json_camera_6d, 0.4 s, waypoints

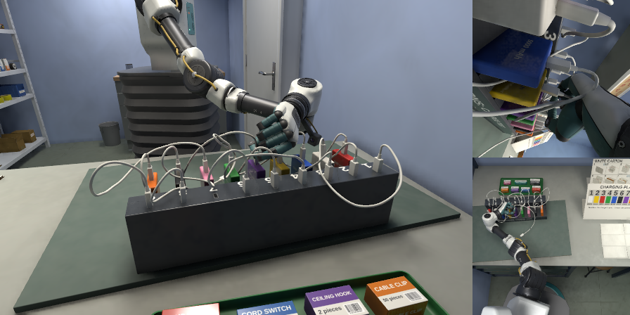R 27 -4 539, -86 51 -8, 25 27 -93, 0, tips 15 37 104, 19 56 108, 7 45 62, -10 44 56, -22 42 51. Base. Camera 347, -2 -92 -39
{"arm": {"position": [0.027, -0.004, 0.539], "rotation": [0.452, 0.816, 0.359, 0.249, 0.271, -0.930], "gripper": 0.000, "thumb": [0.015, 0.037, 0.104], "index": [0.019, 0.056, 0.108], "middle": [0.007, 0.045, 0.062], "ring": [-0.010, 0.044, 0.056], "little": [-0.022, 0.042, 0.051]}, "base": [0.000, 0.000, 0.000]}

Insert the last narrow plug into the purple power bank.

{"arm": {"position": [0.028, -0.006, 0.539], "rotation": [0.444, 0.817, 0.367, 0.250, 0.281, -0.927], "gripper": 0.000, "thumb": [0.021, 0.058, 0.091], "index": [0.024, 0.034, 0.092], "middle": [0.007, 0.045, 0.062], "ring": [-0.010, 0.044, 0.056], "little": [-0.022, 0.042, 0.051]}, "base": [0.000, 0.000, 0.000]}
